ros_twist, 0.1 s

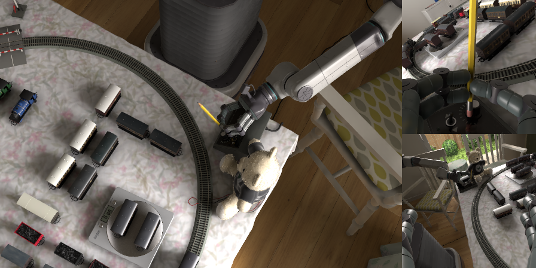R 528 -252 358, 12 94 -32, 95 -20 -23, 126, tips 0 -75 146, 12 74 147, -12 74 147. L 599 336 83, 85 -41 -32, -52 -72 -46, 0, tips 0 10 129, 12 -7 131, -12 -6 130. Camera 1125 483 1336, -35 -14 -92, -50 86 6

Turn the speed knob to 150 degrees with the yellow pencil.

right_twist: {linear: {x: 0.000, y: 0.000, z: 0.000}, angular: {x: 0.00, y: 0.00, z: 0.00}}
right_gripper: {position: 0.126}
right_thumb: {thumb_x: 0.000, thumb_y: 0.000, thumb_z: 0.000}
right_index: {index_x: 0.000, index_y: 0.000, index_z: 0.000}
right_middle: {middle_x: 0.000, middle_y: 0.000, middle_z: 0.000}
left_twist: {linear: {x: 0.004, y: 0.001, z: 0.003}, angular: {x: 0.00, y: 0.00, z: 0.00}}
left_gripper: {position: 0.000}
left_thumb: {thumb_x: 0.000, thumb_y: 0.000, thumb_z: 0.000}
left_index: {index_x: 0.000, index_y: 0.000, index_z: 0.000}
left_middle: {middle_x: 0.000, middle_y: 0.000, middle_z: 0.000}
